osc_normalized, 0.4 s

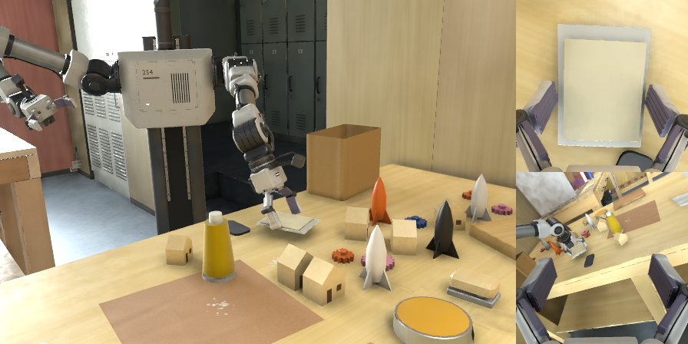R 535 -272 1067, 78 62 -7, 54 -72 -44, 96. L 799 285 823, 28 34 -90, 77 -64 0, 92. Camera 1789 81 1225, -95 13 -27, 15 99 -3

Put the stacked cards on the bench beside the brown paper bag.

[-0.004, -0.001, 0.001, 0.000, 0.000, 0.000, -1.00, -0.003, -0.006, 0.066, 0.000, 0.000, 0.000, -0.86]
